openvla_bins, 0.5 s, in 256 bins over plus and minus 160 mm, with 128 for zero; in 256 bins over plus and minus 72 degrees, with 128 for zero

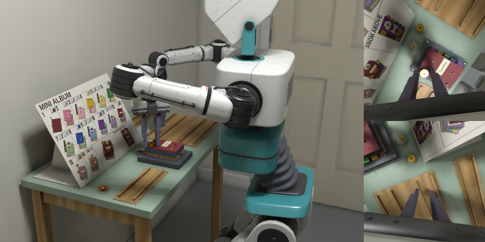R -93 5 1876, -1 93 36, -60 -30 75, 33. L -109 77 1653, 0 93 36, 97 -9 23, 33. Base. Camera 728, 0 -93 -36

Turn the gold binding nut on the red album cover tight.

128 128 128 128 128 128 68 128 128 128 128 73 107 65 128 128 128
